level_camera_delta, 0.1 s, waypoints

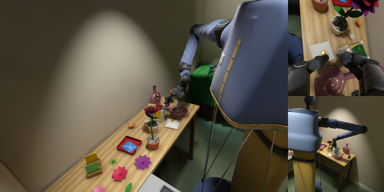R 143 718 1057, -44 90 0, -64 -31 70, 42, tips 0 -33 176, 15 31 178, -15 31 178. Base. Camera 883, -6 48 87, 99 12 0

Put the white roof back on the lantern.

R509506491495507507499t500500500i500500500m500500500 B500500500
